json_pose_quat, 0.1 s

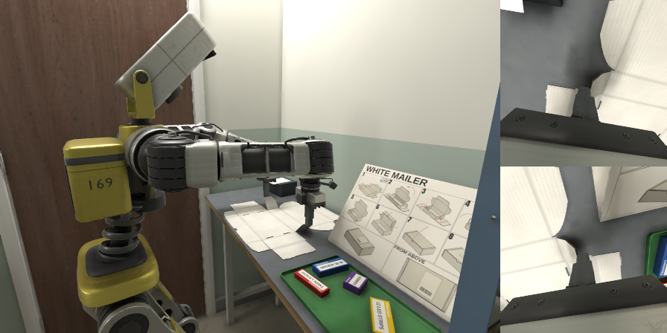R 539 -124 61, 0 -1 -100, -17 -98 1, 0. L 597 201 61, 0 1 -100, -17 -99 -1, 0. Base. Camera -82 -677 455, 54 81 -23, 83 -56 -1
{"right": {"position": [0.539, -0.124, 0.061], "rotation": [0.004, 0.996, -0.088, 0.001], "gripper": 0.000}, "left": {"position": [0.597, 0.201, 0.061], "rotation": [0.006, -0.997, 0.083, -0.002], "gripper": 0.000}, "base": [0.000, 0.000, 0.000]}

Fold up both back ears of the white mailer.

{"right": {"position": [0.543, -0.101, 0.062], "rotation": [0.000, 0.996, -0.087, 0.001]}, "left": {"position": [0.592, 0.178, 0.062], "rotation": [0.001, -0.996, 0.084, 0.000]}}
